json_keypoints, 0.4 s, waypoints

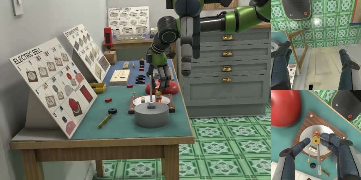R 470 -275 890, -1 0 -100, -62 79 0, 29, tips 0 -24 146, 12 23 146, -12 23 146. L 411 290 1115, 0 0 -100, 17 98 0, 126, tips 0 75 145, 12 -74 147, -12 -74 147. Base. Camera 479 930 1255, 6 -95 -30, -100 -5 -6
{"right": {"points": [470.8, -275.3, 1009.6, 485.1, -294.8, 889.5, 454.7, -256.0, 889.7], "thumb": [0.0, -23.7, 145.6], "index": [11.5, 22.6, 146.1], "middle": [-11.5, 22.8, 146.4]}, "left": {"points": [410.4, 289.3, 1234.5, 423.2, 361.7, 1114.8, 397.9, 217.8, 1114.2], "thumb": [0.0, 75.2, 145.4], "index": [11.5, -74.1, 146.5], "middle": [-11.5, -74.1, 146.5]}, "base": [0.0, 0.0, 0.000]}

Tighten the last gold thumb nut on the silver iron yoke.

{"right": {"points": [470.4, -276.3, 1010.6, 487.9, -294.2, 890.6, 453.9, -257.8, 890.6], "thumb": [0.0, -24.2, 145.6], "index": [11.5, 22.7, 146.0], "middle": [-11.5, 23.1, 146.3]}, "left": {"points": [411.0, 289.2, 1234.3, 423.8, 361.7, 1114.6, 398.4, 217.8, 1114.0]}, "base": [0.2, 0.0, 0.000]}
